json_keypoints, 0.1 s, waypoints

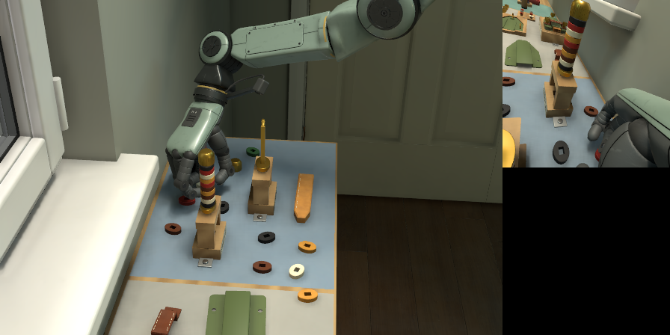R 601 161 25, -25 7 -97, 29 96 0, 21, tips 22 28 128, 23 84 130, 8 52 89, -14 48 80. Camera 33 1152 813, 37 -76 -54, -90 -43 0
{"arm": {"points": [630.9, 152.2, 140.6, 594.9, 141.6, 24.9, 606.6, 180.6, 24.8], "thumb": [22.4, 28.4, 128.5], "index": [22.7, 84.3, 130.1], "middle": [7.9, 52.2, 89.3], "ring": [-13.5, 48.4, 79.7]}}

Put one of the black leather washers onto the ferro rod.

{"arm": {"points": [613.9, 157.9, 133.9, 577.9, 147.4, 18.1, 589.6, 186.4, 18.1], "thumb": [22.4, 27.9, 128.5], "index": [22.8, 84.3, 129.9], "middle": [7.9, 52.2, 89.4], "ring": [-13.5, 48.4, 79.8]}}
